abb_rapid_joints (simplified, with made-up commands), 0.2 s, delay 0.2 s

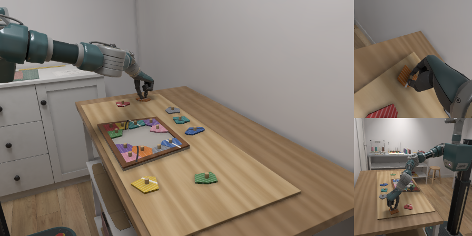R joints 73 -5 -92 62 44 -59 59, 614 219 31, 0 -1 -100, 94 35 0, 2, tips 15 34 124, 16 57 126, 7 43 70, -10 40 62, -21 40 56. Torso joints 678. Base. Camera 169 -1063 460, 41 83 -38, 90 -44 -1
MoveAbsJ [73.2,-5.0,-92.5,61.7,43.7,-59.0,59.0], v10, fine, tool0;
g_MoveTo 1.6;
Set_thumb [14.9,33.7,124.1];
Set_index [16.1,57.0,125.9];
Set_middle [6.7,43.5,70.1];
Set_ring [-9.7,40.2,62.4];
Set_little [-21.4,39.9,56.4];
Set_torso [678.2];
Set_base [0.0,0.0,0.0];

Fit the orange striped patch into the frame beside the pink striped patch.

MoveAbsJ [75.7,-1.6,-90.5,67.7,46.2,-61.3,56.3], v150, fine, tool0;
g_MoveTo 0.0;
Set_thumb [15.1,37.6,123.0];
Set_index [16.4,52.7,124.2];
Set_middle [6.7,43.4,69.2];
Set_ring [-9.8,40.1,62.5];
Set_little [-21.3,39.8,56.4];
